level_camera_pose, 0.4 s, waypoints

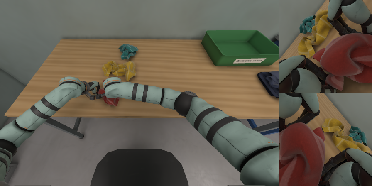R -131 522 347, -1 100 0, -14 0 99, 8, tips 12 27 105, 18 49 105, 4 47 105. L -244 522 346, 0 100 0, -24 0 -97, 0, tips 14 -31 105, 19 -42 105, 5 -42 105. Base. Head 0 48. Camera 535, 0 83 55, 100 0 0
R467631337499600500486500599008t500500500i500500500m500500500 L439631337500600500476500403000t500500500i500500500m500500500 B500500500 E500500

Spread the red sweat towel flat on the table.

R467631337500600500486500599000t500509499i500491499m500493500 L439632336500600500476500403000t502469484i496519490m499510494
